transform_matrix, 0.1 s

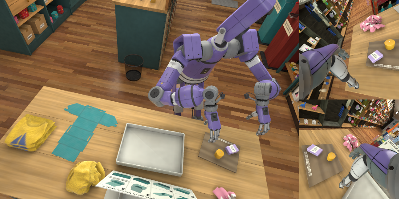R 485 -174 174, 0 0 -100, 100 1 0, 90, tips 15 -6 124, 21 99 126, 4 100 125, -12 100 122. L 495 103 160, 0 1 -100, -100 -2 0, 90, tips 15 6 124, 21 -99 126, 4 -100 125, -12 -100 122. Base. Camera 891 -679 1042, -60 21 -77, 24 97 8
right matrix: -0.010 1.000 -0.001 0.485 1.000 0.010 -0.003 -0.174 -0.003 -0.001 -1.000 0.174; gripper: 0.090; thumb: 0.015 -0.006 0.124; index: 0.021 0.099 0.126; middle: 0.004 0.100 0.125; ring: -0.012 0.100 0.122
left matrix: 0.018 -1.000 -0.005 0.495 -1.000 -0.018 0.005 0.103 -0.005 0.005 -1.000 0.160; gripper: 0.090; thumb: 0.015 0.006 0.124; index: 0.021 -0.099 0.126; middle: 0.004 -0.100 0.125; ring: -0.012 -0.100 0.122
base: 0.000 0.000 0.000

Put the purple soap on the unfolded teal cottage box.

right matrix: -0.015 1.000 -0.001 0.497 1.000 0.015 -0.001 -0.213 -0.001 -0.001 -1.000 0.163; gripper: 0.074; thumb: 0.015 0.002 0.124; index: 0.021 0.092 0.125; middle: 0.004 0.093 0.125; ring: -0.012 0.091 0.122
left matrix: 0.036 -0.999 0.000 0.519 -0.999 -0.036 0.003 0.058 -0.003 0.000 -1.000 0.135; gripper: 0.074; thumb: 0.015 -0.002 0.124; index: 0.021 -0.092 0.125; middle: 0.004 -0.093 0.125; ring: -0.012 -0.092 0.122
